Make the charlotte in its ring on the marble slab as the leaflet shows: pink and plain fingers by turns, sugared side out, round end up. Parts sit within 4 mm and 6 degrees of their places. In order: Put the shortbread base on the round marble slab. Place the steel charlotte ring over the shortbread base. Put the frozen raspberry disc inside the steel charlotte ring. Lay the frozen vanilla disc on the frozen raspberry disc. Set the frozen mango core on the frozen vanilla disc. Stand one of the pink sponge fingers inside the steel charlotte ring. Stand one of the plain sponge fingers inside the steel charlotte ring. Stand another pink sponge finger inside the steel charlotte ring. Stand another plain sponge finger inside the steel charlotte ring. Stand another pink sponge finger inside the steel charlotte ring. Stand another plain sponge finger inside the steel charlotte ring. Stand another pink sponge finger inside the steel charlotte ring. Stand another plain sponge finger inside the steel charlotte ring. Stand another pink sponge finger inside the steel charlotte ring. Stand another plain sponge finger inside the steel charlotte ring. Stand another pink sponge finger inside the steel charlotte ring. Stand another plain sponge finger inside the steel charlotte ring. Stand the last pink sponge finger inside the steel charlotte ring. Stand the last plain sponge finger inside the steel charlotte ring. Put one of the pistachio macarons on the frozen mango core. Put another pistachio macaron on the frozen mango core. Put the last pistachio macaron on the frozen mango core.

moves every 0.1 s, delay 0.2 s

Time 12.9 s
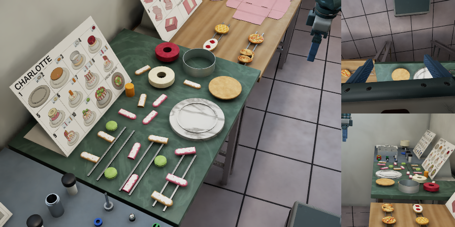C547 R614692498501600500460500408110e664610429

hold
R498502504502498500500
R494506510505496501500
R489512519510492502500
R484518527514487503500
R479522533518482504500
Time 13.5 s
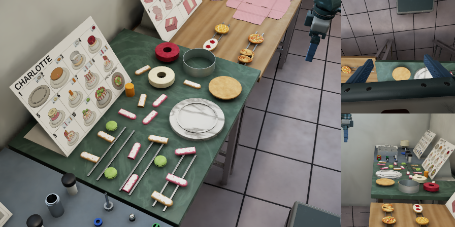C547 R612693500500600505463504407110e664610430

R475526537521479504500
R472527536523476505500
R471528533523474505500
R470527528523473505500
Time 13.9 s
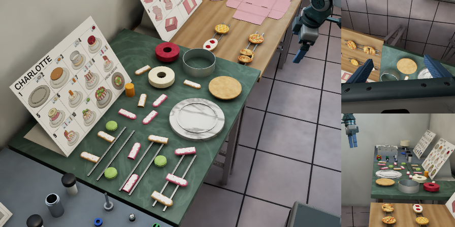C547 R604703514491595529487527405110e660610433

R469526523522473506500
R469526517521473506500
R470526513521474507500
R470526507520475508500
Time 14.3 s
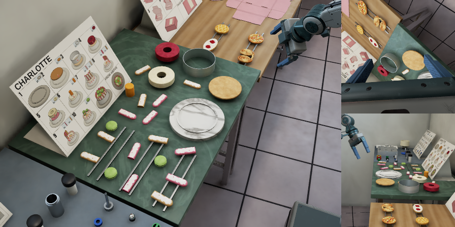C547 R592714525470582549518555419110e653612440

R471525502519476509500
R473524498518477510500
R475524495517478511500
R477524492516479513500
